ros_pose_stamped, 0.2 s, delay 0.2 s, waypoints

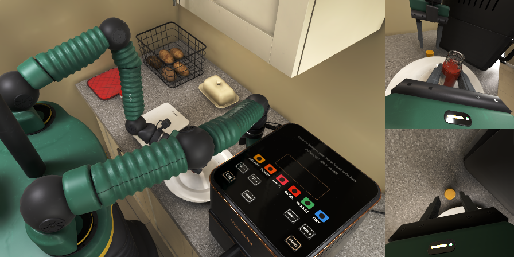R 655 -107 56, 2 0 -100, -50 -87 -1, 57. L 488 -49 72, 54 -74 -39, -81 -59 0, 42. Base. Camera 168 -629 983, 31 60 -74, 87 -49 -4
right_pose: {position: {x: 0.6553, y: -0.1072, z: 0.0555}, orientation: {x: -0.966, y: 0.257, z: -0.012, w: 0.004}}
right_gripper: {position: 0.0568}
left_pose: {position: {x: 0.4878, y: -0.0488, z: 0.0724}, orientation: {x: 0.743, y: -0.379, z: 0.492, w: 0.249}}
left_gripper: {position: 0.0423}
base: {forward: 0.0000, left: 0.0000, turn_left: 0.000}

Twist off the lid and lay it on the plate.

right_pose: {position: {x: 0.6393, y: -0.1107, z: 0.1183}, orientation: {x: -0.957, y: 0.254, z: -0.126, w: 0.053}}
right_gripper: {position: 0.0668}
left_pose: {position: {x: 0.4950, y: -0.0488, z: 0.0555}, orientation: {x: 0.745, y: -0.377, z: 0.491, w: 0.248}}
left_gripper: {position: 0.0326}
base: {forward: 0.0008, left: -0.0005, turn_left: -0.001}
